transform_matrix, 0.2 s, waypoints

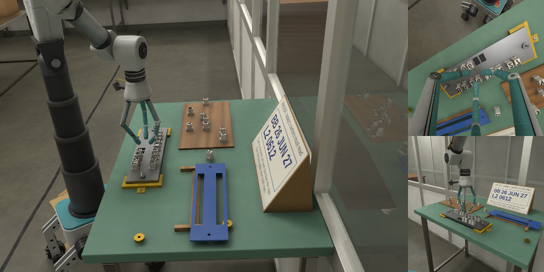R 143 -491 79, -1 -1 -100, 100 -1 -1, 28, tips 0 -21 199, 18 10 199, -18 10 199. Base. Camera -211 -1481 680, 43 75 -50, 85 -53 -5
matrix: 0.013 1.000 -0.007 0.143 1.000 -0.013 -0.013 -0.491 -0.013 -0.006 -1.000 0.079; gripper: 0.028; thumb: 0.000 -0.021 0.199; index: 0.018 0.010 0.199; middle: -0.018 0.010 0.199
base: 0.000 0.000 0.000

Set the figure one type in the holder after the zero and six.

matrix: 0.012 1.000 0.003 0.148 1.000 -0.012 0.000 -0.493 0.000 0.003 -1.000 0.082; gripper: 0.029; thumb: 0.000 -0.020 0.199; middle: -0.018 0.009 0.199
